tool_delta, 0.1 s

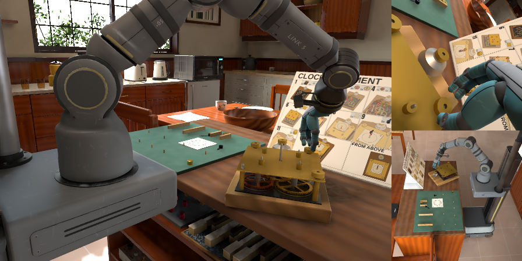R 287 215 684, 5 100 -1, 6 0 100, 31, tips 13 18 104, 21 61 105, 6 61 105. Base. Camera 323, 0 26 97, 100 -1 0

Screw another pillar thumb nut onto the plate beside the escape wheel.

R501499511499501485501t500500500i500500500m500500500 B500500500
